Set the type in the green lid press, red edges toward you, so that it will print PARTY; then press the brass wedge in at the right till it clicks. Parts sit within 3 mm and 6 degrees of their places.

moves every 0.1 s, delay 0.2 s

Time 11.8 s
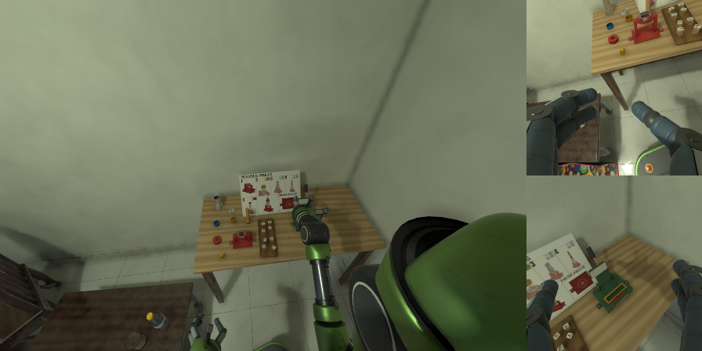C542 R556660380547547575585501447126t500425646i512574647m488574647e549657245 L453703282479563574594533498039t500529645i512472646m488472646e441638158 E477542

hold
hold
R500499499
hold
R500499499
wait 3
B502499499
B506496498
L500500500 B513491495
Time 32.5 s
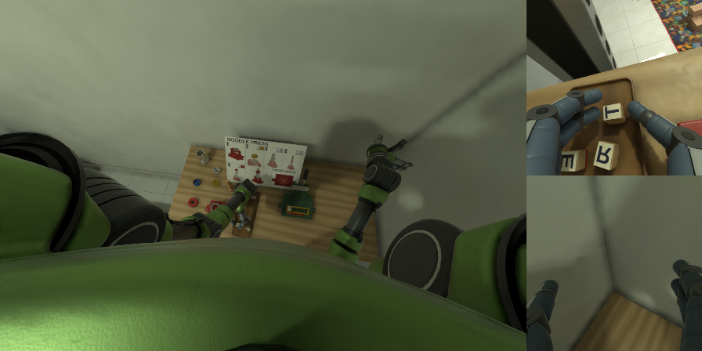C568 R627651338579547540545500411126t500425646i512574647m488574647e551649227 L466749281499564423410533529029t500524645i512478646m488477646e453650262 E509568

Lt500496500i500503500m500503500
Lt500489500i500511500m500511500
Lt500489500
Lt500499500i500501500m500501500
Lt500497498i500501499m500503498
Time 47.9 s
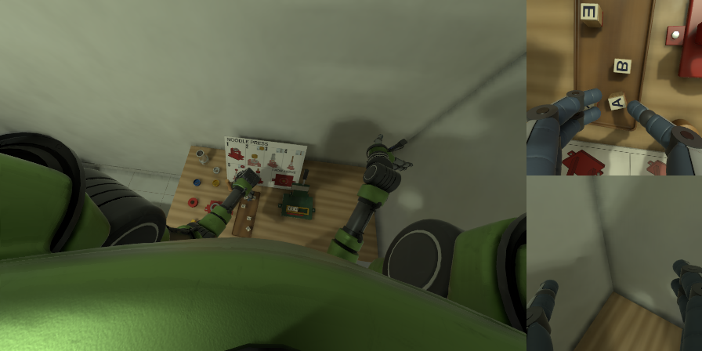C568 R627651338579547540545500411126t500425646i512574647m488574647e551649227 L476743317513598484403516520029t500524646i512478647m488477646e448650254 E509568

L498517499
L500511499
hold
L500501499
hold
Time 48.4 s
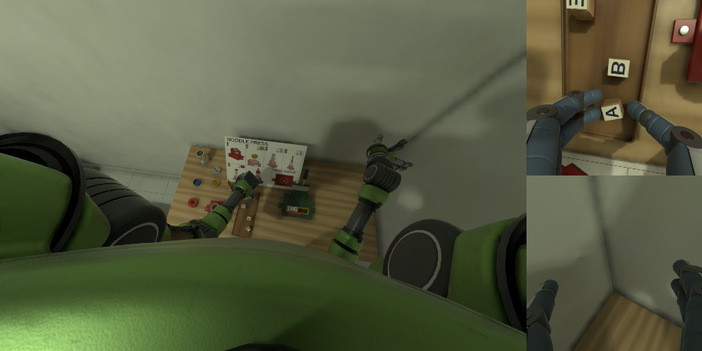C568 R627651338579547540545500411126t500425646i512574647m488574647e551649227 L476750317513598485403516519029t500524646i512478647m488477646e449650256 E509568

hold
Lt500495500i500504500m500504500
Lt500488500i500512500m500511500
Lm500511500
Lt500497499i500503499m500502500
Lt500496497i500502498m500505497
Lt500492495i500503497m500508496
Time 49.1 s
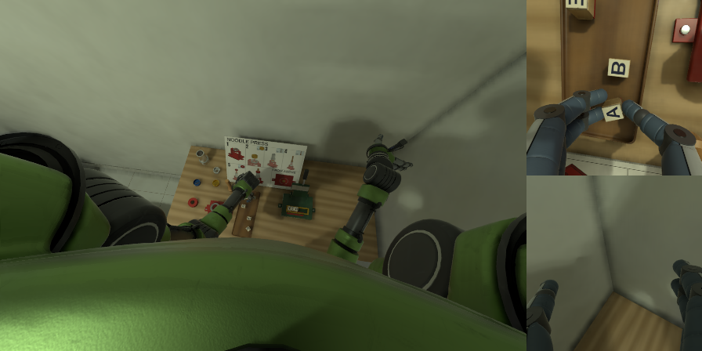C568 R627651338579547540545500411126t500425646i512574647m488574647e551649227 L476750317513598485403516519015t500516646i512486647m488482647e449650257 E509568

L500497499
L501484499500499500500t500492497i500503499m500509497
L505470498501497499500t500494498m500510497
L521465494503490494500
L538469488505482488500m500511497
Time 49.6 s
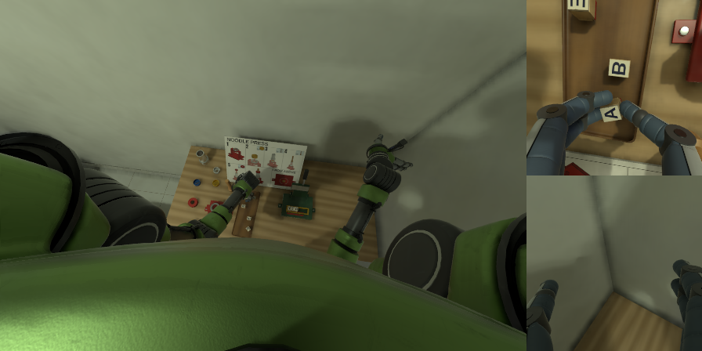C568 R627651338579547540545500411126t500425646i512574647m488574647e551649227 L476748317513598485403516519011t500514644i512490644m488482647e449650256 E509568

L552479484505475485500
L559487483504472484500
L562494483502470485500
L563498483500470487500
L564500483498470491500
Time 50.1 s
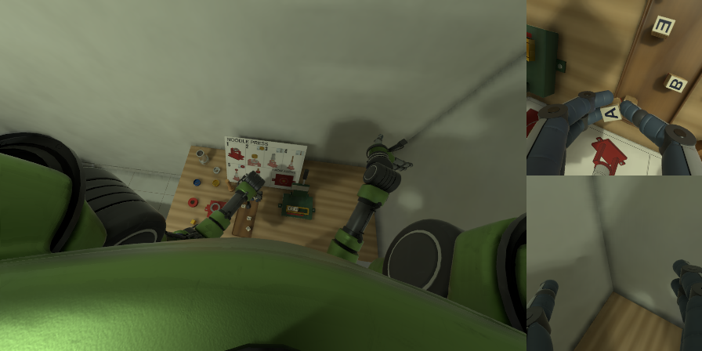C568 R627651338579547540545500411126t500425646i512574647m488574647e551649227 L494736313531595498405531493011t500514644i512490644m488482647e444650250 E509568

L565500483496470495500
L565500483494470499500
L566499483492470502500
L566499484489470506500
L565499484488470509500
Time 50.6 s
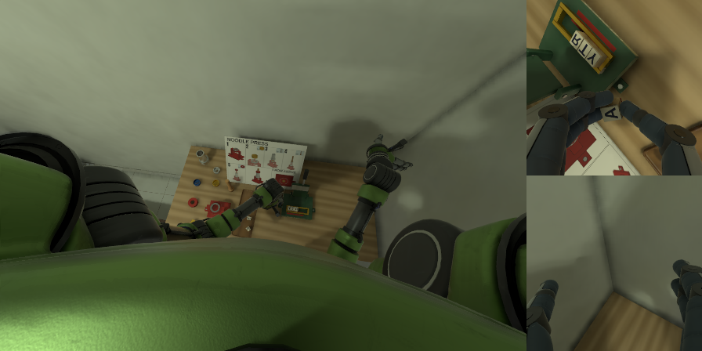C568 R627651338579547539545500411126t500425646i512574647m488574647e551649227 L523736306539591513423540451011t500514644i512490644m488482647e450650257 E509568

L559499486488473510500
L548499488490478509500
L530499492493486506500
hold
Lt500495499m500511496
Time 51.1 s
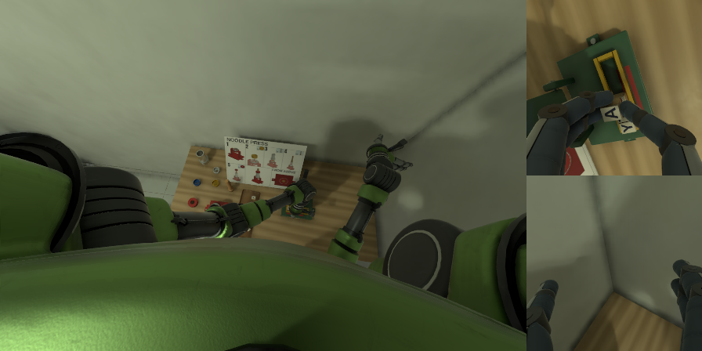C568 R627651338579547539545500411126t500425646i512574647m488574647e551649227 L549736299521597512448521417011t500514644i512490644m488482647e476644270 E509568

hold
hold
hold
L500499500
hold
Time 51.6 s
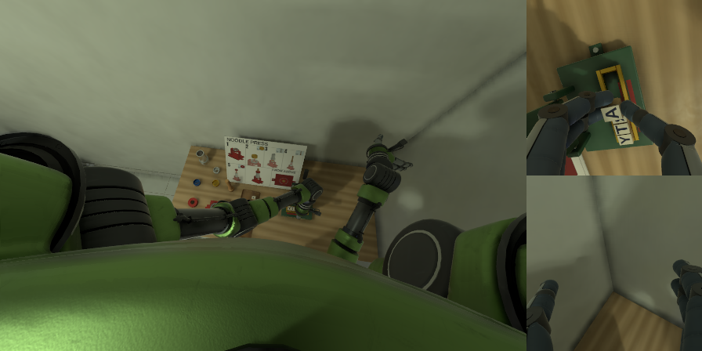C568 R627651338579547540545500411126t500425646i512574647m488574647e551649227 L553736298518598510452517414011t500515645i512490644m488482646e482642272 E509568

hold
L499499500
hold
hold
hold
